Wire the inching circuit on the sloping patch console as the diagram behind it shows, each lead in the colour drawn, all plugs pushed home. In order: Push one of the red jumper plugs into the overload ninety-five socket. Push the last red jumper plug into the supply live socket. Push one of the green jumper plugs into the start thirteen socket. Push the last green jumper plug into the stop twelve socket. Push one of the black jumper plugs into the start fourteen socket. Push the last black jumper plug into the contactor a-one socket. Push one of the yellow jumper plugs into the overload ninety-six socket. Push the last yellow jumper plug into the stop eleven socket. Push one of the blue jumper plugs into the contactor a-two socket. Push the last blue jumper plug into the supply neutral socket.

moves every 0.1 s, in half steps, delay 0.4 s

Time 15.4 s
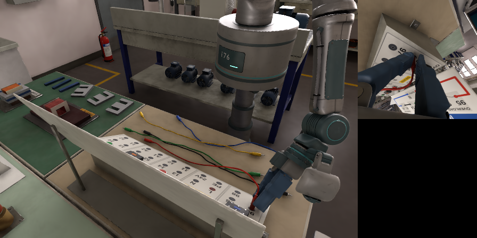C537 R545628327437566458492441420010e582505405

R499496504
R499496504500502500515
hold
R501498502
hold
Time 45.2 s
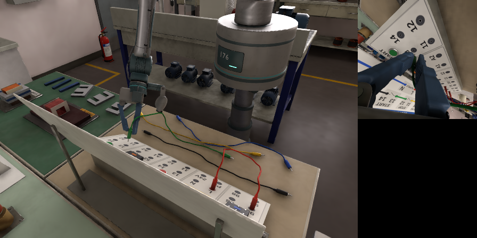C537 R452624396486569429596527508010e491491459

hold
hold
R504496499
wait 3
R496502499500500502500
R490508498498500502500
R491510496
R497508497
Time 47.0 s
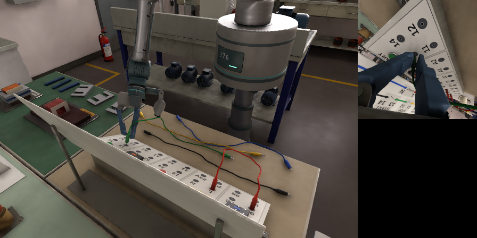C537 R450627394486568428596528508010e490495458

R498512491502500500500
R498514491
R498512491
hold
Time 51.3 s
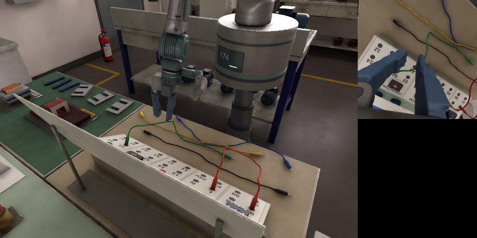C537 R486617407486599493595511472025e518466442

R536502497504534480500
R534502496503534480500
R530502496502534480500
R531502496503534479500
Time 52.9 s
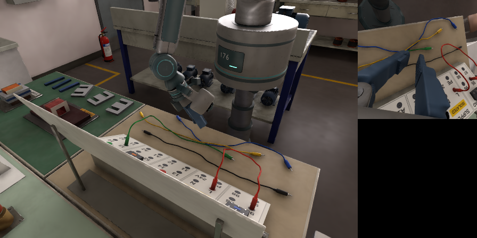C537 R517621402550587495534475409019e513480436

R522506494499530474500
R522506494500530472500
R522508494499530472500
R521508495498530474500
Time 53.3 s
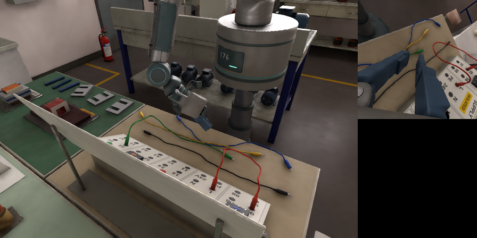C537 R522623400565574480505470405019e507488439

R521510495498530474500
R519512494499530475500
R519516494499530475500
R517518493497530474500
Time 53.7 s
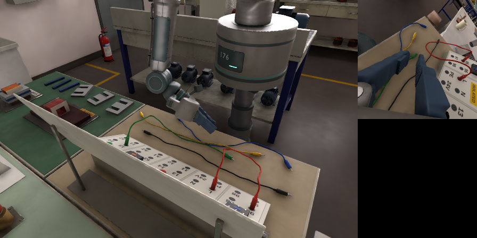C537 R526625398572562467482472406019e503494440

R516522495498530474500
R514528496499530477500
R511532498500524481500
R508534499498518486500
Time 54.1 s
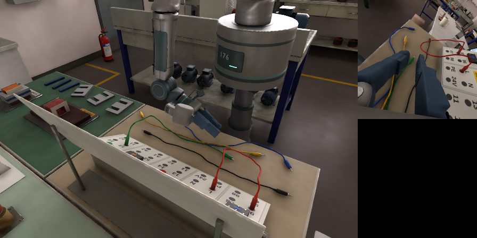C537 R529628397573548451457477413019e499504442

R506526499499510492500
R504516501500504497500
hold
R501500502
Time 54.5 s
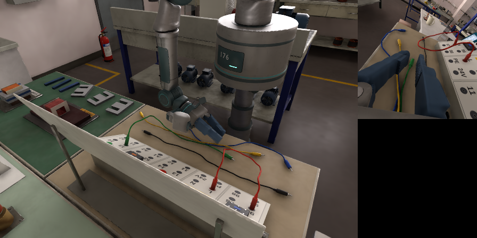C537 R532635396569536437438485423019e496516444

hold
hold
hold
R509500492500504500500
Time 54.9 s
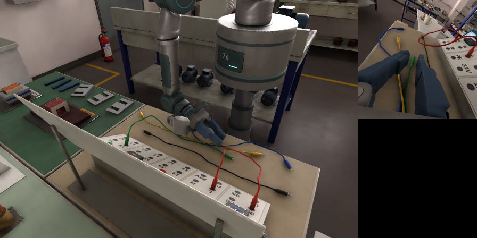C537 R532638396568534435435486425019e496522445

R518504481500508500500
R524510476500512500500
R524514476501516499500
R519518479501516499500
R515522484501516501500
R509522490
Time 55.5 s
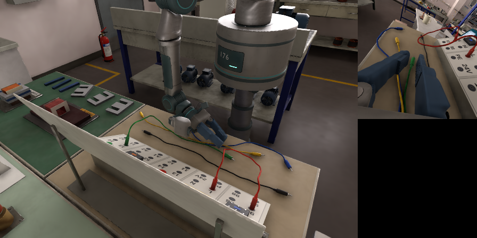C537 R534639394566534433433486427019e497523443

R505518497500504500500
R502512501
R500508503
R500506503
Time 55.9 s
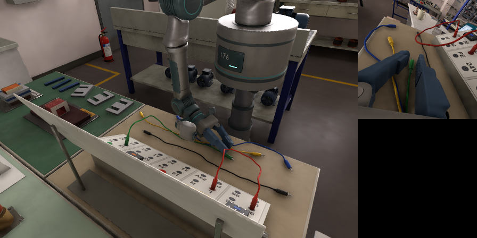C537 R538643389558534426425487435019e501526439

R502504501
R502506501
hold
hold
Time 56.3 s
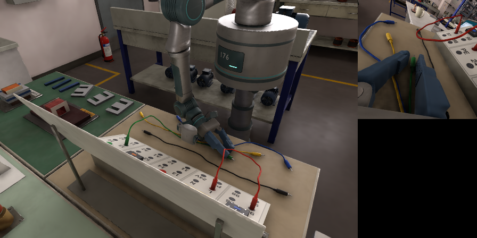C537 R538647388557534425424487436019e502530438

R502504501500500503481
hold
hold
R500504500
hold
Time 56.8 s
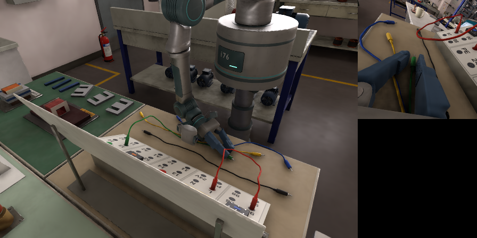C537 R538647388557534425424488436019e502530438

hold
hold
hold
R498494499
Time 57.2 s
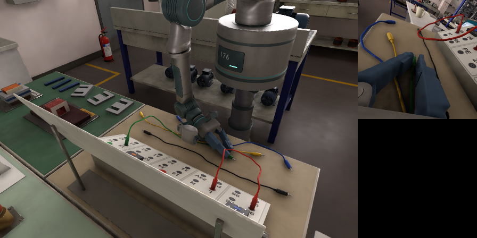C537 R539647389557534426424488436010e502531438

R498482499
R499458502504498501500
R499436504509494504500
R494422506517488511500
R489422506524484516500
R484436505526482522500
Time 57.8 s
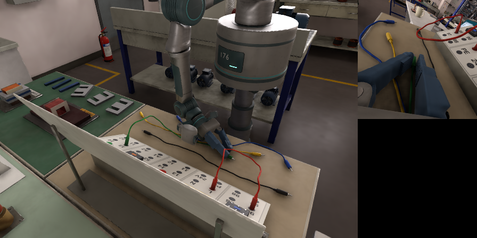C537 R538646388557535425424487436010e502529438

R481450506527482526500
R480462505526484527500
R477468503523486529500
R475472503524488531500
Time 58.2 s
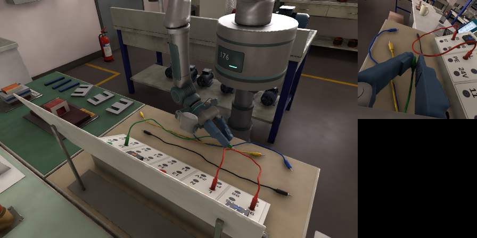C537 R537632389559547434429490430010e503507437

R475476503523490533500
R474478502520490535500
R473482504519492535500
R470484503517494536500
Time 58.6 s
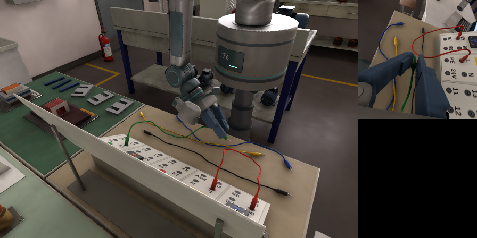C537 R532622390553571453441491420010e513482436

R470486501515496537500
R467486500513500538500
R467488499512504538500
R465490500510510537500
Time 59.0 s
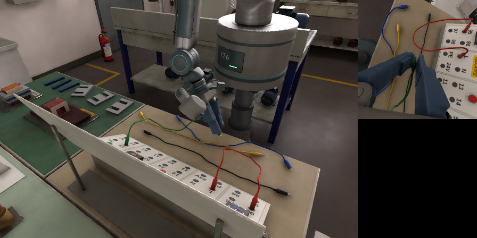C537 R527619390538586466447490416010e520473435

R464492498507516536500
R464496499505520535500
R465498497504520536500
R464502496501520536500
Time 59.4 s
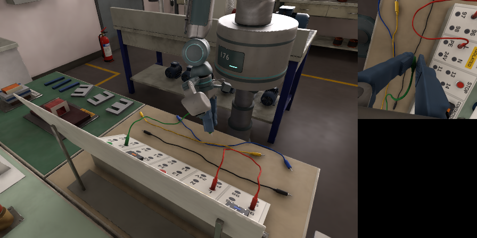C537 R519616389510597476451484414010e531464433

R462506494497520536500
R459510489496514537500
R458516486497508540500
R456528480494504539500
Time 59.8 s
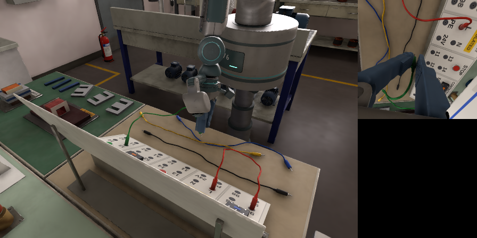C537 R512615388486597480445475420010e536464430

R455540475492500539500
R464544474491500530500
R474542479492500517500
R484530486495500508500
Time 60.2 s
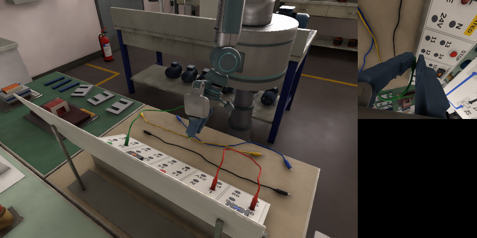C537 R503618385459589481446459427010e541470424

R492518495
R498506501
hold
hold
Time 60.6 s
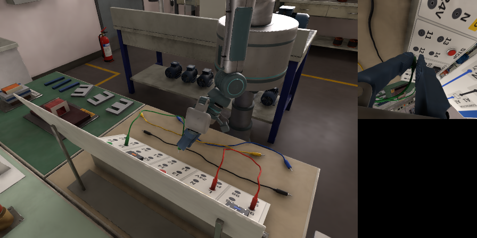C537 R495627379440577476456444430010e542486416

hold
hold
hold
hold
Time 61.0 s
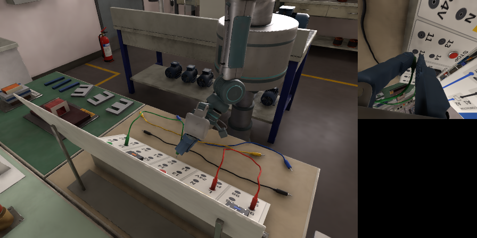C537 R495629378440576476456443430010e542488415

hold
hold
R498498504
hold
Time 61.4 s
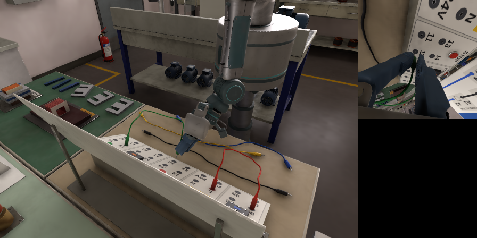C537 R495629378440576476456443430010e542488415

hold
hold
R496502501498498501500
R491508497497498499500
R491508497
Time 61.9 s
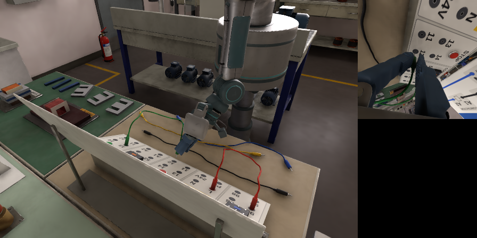C537 R494629378440576476456444430010e541488416

R496506498
R499504498
R499504498
R497506499
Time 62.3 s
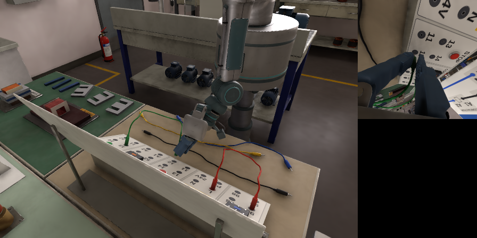C537 R493631377440576475457443430010e540489415

R497508499
R497508499
R498508497
R496510498
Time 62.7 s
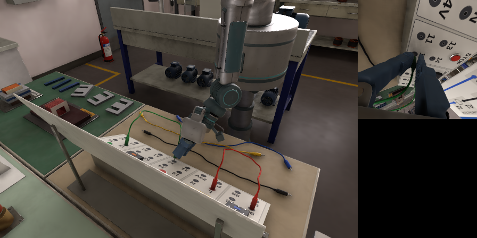C537 R492632376440576474457443430010e540491415

R496510498
R495512496
R494514494497498499500
R494514494
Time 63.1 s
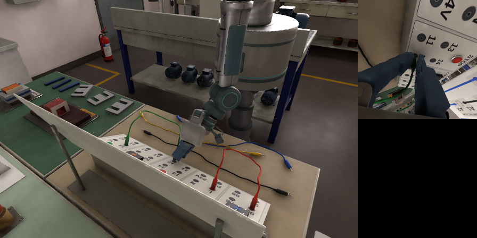C537 R492634376440576475457443430010e539493415

hold
R495512496
hold
hold
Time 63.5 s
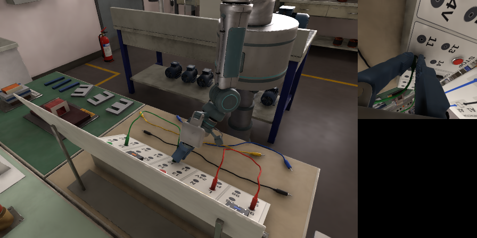C537 R491635375440576474457442431010e539495414

R495510496
R496508498
R497504499
R499500503499500498500
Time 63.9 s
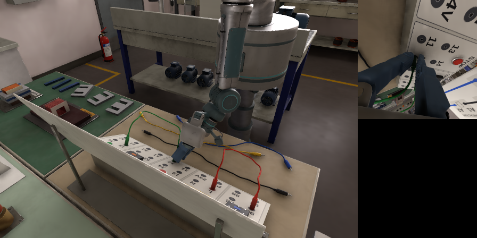C537 R491635375440576474457442430010e539495414

R500496504
R500494504500500500500
hold
hold
R500492504
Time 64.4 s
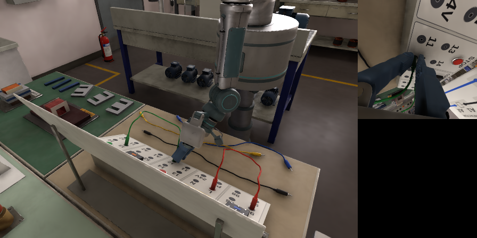C537 R491635375440576474457443430010e539494414

hold
hold
R502494503500500500515
R501496502
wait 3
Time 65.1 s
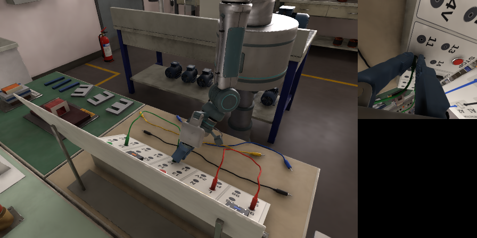C537 R491635375441576474457443430010e539494415

hold
hold
R514480510502494499500
R525462517507486496500
R528454523510476494500
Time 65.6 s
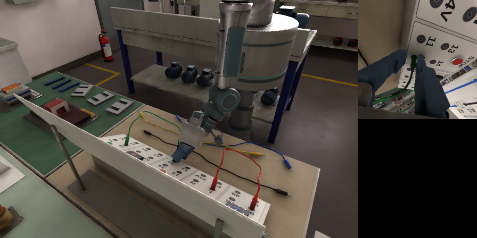C537 R491635375441576475457443430025e539494415

R523460524514470492500
R516468523515466490500
R512474523515466489500
R509478524516466490500
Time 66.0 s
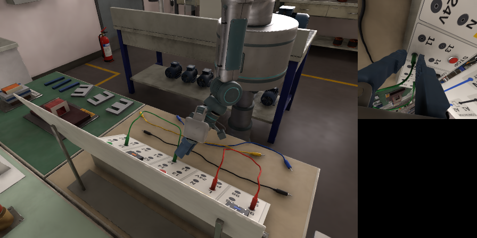C537 R495630377444578473461446426025e540489416

R507480523516464491500
R504482526516464490500
R500484528517466489500
R497486534517468489500
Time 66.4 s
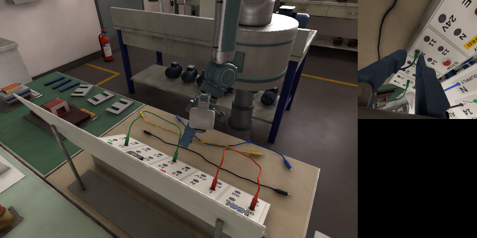C537 R498624381456585470478457413025e537478421

R493484540520470486500
R488486550521474481500
R483486555522478478500
R478490560521478477500
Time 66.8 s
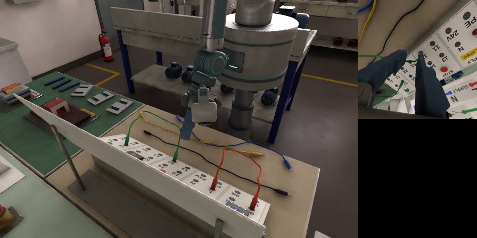C537 R499621386470591471499469405025e532472427

R479494555518476475500
R480498547517472479500
R482500539516468485494
R486500531515466492500
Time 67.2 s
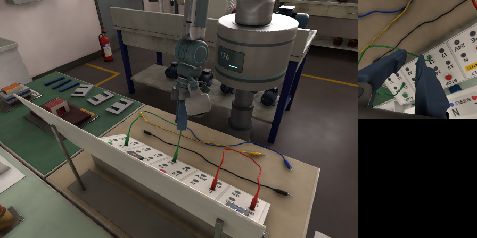C537 R495618398489598483516485402025e523467437

R489500526514464497500
R488500523514464497500
R489500521514464498500
R488500521513464498500
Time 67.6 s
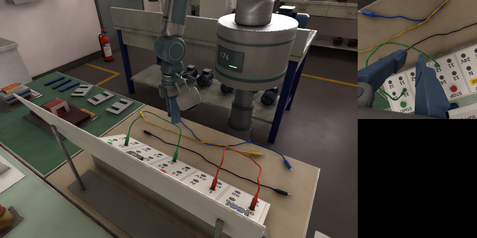C537 R491618405503600492533492406025e517468440

R490500519513462499500
R488500519516464499500
R489500519517464499500
R488502519517464500500
